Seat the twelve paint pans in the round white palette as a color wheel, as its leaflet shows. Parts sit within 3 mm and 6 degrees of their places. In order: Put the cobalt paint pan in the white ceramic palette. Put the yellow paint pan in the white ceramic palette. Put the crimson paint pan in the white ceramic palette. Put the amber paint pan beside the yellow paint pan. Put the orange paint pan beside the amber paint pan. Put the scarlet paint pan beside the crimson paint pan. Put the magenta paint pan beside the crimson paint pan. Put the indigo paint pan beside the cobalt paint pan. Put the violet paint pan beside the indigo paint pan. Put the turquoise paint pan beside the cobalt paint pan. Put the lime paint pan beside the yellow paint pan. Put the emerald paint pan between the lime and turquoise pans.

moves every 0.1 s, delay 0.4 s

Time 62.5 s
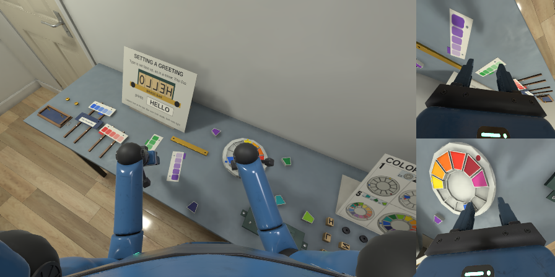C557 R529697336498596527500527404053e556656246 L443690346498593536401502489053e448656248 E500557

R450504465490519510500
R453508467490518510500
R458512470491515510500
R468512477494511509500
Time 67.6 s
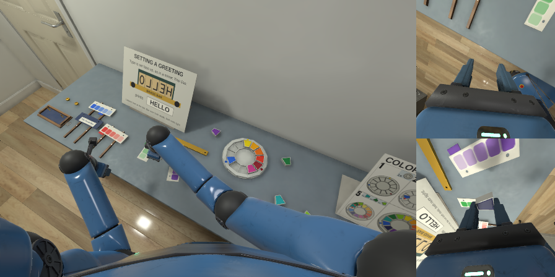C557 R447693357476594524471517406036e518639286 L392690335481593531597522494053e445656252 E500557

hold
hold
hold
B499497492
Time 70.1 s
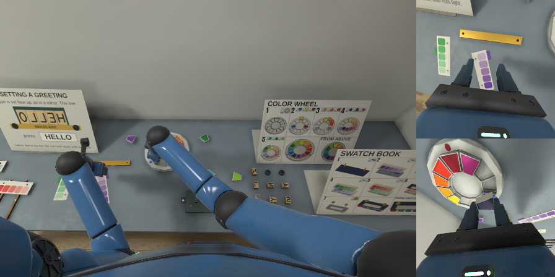C557 R448693356476594524471517406036e519639286 L391690335480593531598521499053e445656252 E500557

R499523498490499503500 L512506540500505495500
R500519498491499503500 L516506553500506495500
R500511499494499503500 L518506560501508495500
L519507562502508494500
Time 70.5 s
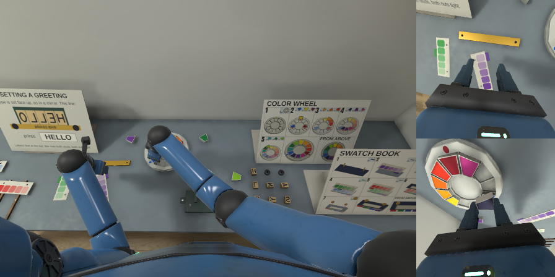C557 R447697356473595518472510405036e518638288 L393691342483593532598519496053e443655257 E500557

L519510560502508493500
R500499499 L517514555503507492500
L514516546504506492500
L510512530503505494500
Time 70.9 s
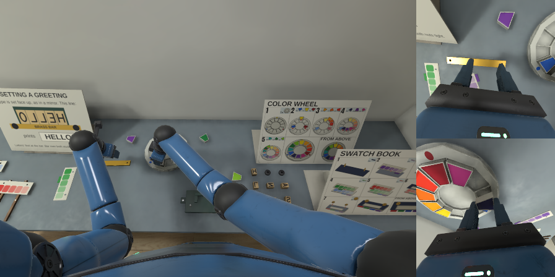C557 R447703355470595508473500404036e518635291 L400694366494594533598511486053e436651274 E500557

L505507515
L502503505501501499500
hold
hold
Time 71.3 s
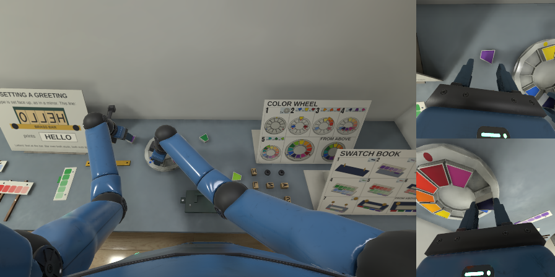C557 R447703355470595509473500404036e518635291 L407701386508593536597501477053e431643291 E500557

hold
R500503501 L500502500
R499506501 L500505501
R499508501 L500510501
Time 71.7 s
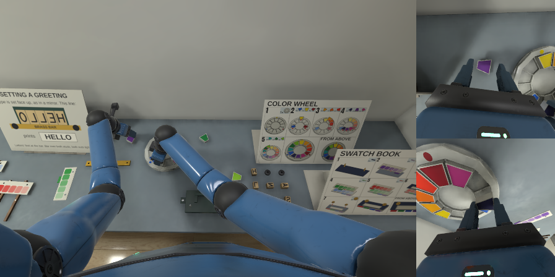C557 R447703355470595509473500404036e518635291 L407701388509592537597500476053e431643292 E500557

R500509501 L499514500
R500508501 L499515500
R500506500 L500514500500500500473
R500504499 L500510500
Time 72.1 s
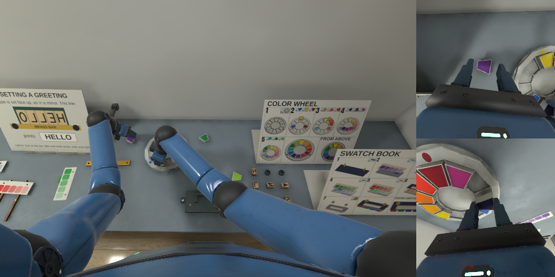C557 R447706355470595509473500404036e517635292 L407704388509592537597500476053e431642292 E500557

R501502499 L500506500
R501502499
hold
R500503499
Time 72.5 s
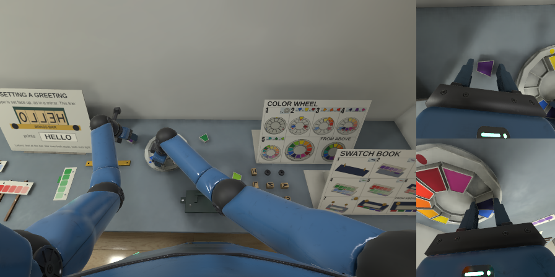C557 R447709356470595509473500404036e516634292 L407710388509593537597500476053e430642293 E500557

R500503500499500499500
hold
hold
hold
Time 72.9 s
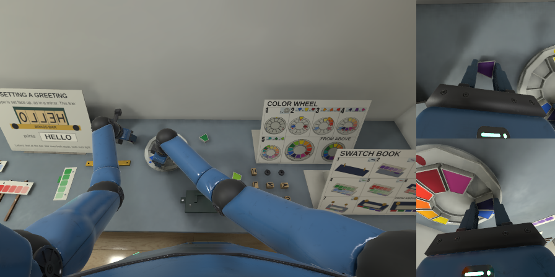C557 R447709356469595509473501404036e516634293 L407711389509592537597500476036e430641294 E500557

hold
R500502499500500500517
hold
hold
hold
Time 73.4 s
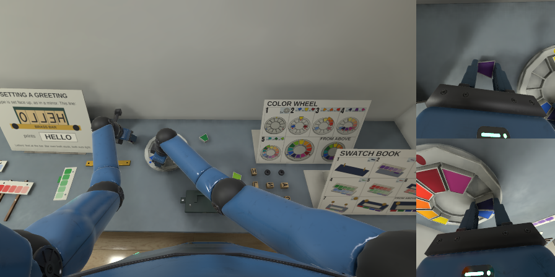C557 R447709356470595509473500404036e516633293 L407711389509592537597500476036e430641294 E500557

R500501500
hold
R500499500 L500498500
R500495500 L500494500
